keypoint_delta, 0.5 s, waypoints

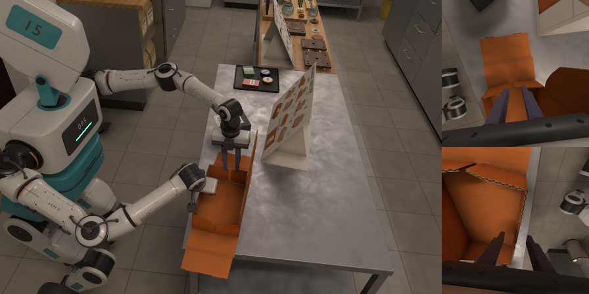R -19 971 849, 11 84 54, -98 -2 22, 55. L 86 944 942, 8 100 -2, 97 -8 -22, 33. Base. Camera 1023, 3 67 74, 100 -5 0

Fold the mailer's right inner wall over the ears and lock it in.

R505440469494503498491513475 L501512500501500499492499501 B500500500
